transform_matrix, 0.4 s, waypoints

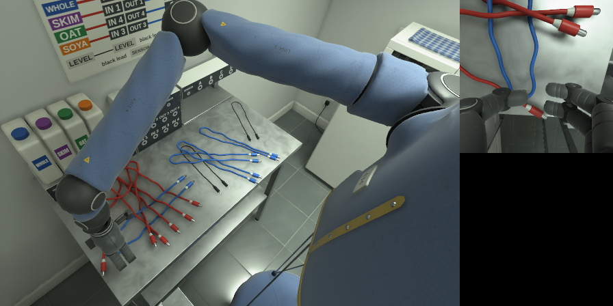R 668 218 41, 1 1 -100, -96 29 -1, 23, tips 0 -23 159, 15 23 160, -15 22 160. Base. Camera 303 347 898, 22 -60 -77, -89 -45 10
matrix: -0.289 -0.957 0.008 0.668 -0.957 0.289 0.007 0.218 -0.009 -0.006 -1.000 0.041; gripper: 0.023; thumb: 0.000 -0.023 0.159; index: 0.015 0.023 0.160; middle: -0.015 0.022 0.160
base: 0.000 0.000 0.000

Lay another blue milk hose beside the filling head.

matrix: -0.289 -0.957 0.004 0.672 -0.957 0.289 0.007 0.216 -0.008 -0.002 -1.000 0.023; middle: -0.015 0.023 0.160
